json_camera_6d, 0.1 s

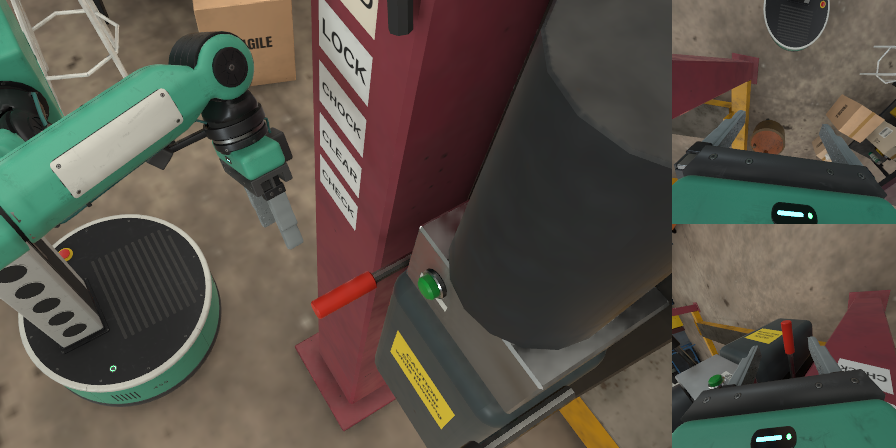R -71 2 735, 30 82 49, -47 -32 82, 70. L -209 -519 953, -2 48 88, -51 -76 40, 110. Camera 1969, 2 -48 -88
{"right": {"position": [-0.071, 0.002, 0.735], "rotation": [-0.830, 0.478, -0.289, -0.472, -0.323, 0.820], "gripper": 0.070}, "left": {"position": [-0.209, -0.519, 0.953], "rotation": [-0.858, 0.442, -0.262, -0.513, -0.758, 0.402], "gripper": 0.110}}

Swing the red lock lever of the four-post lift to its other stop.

{"right": {"position": [-0.073, 0.000, 0.732], "rotation": [-0.831, 0.475, -0.290, -0.472, -0.324, 0.820], "gripper": 0.070}, "left": {"position": [-0.208, -0.518, 0.952], "rotation": [-0.858, 0.442, -0.261, -0.513, -0.758, 0.402], "gripper": 0.110}}
